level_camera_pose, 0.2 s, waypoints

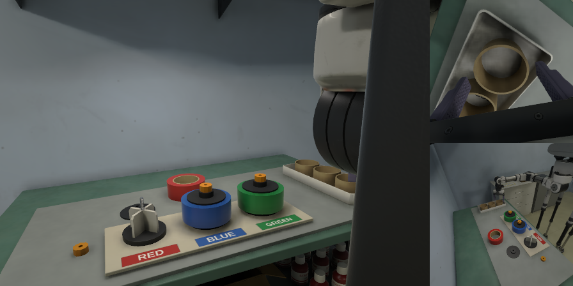R 389 259 755, 1 100 1, -40 1 -92, 96. Base. Camera 1140, -1 21 98, 100 4 0
R597565439501600501460501408096 B500500500

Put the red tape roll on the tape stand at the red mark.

R592555439500600501467501406056
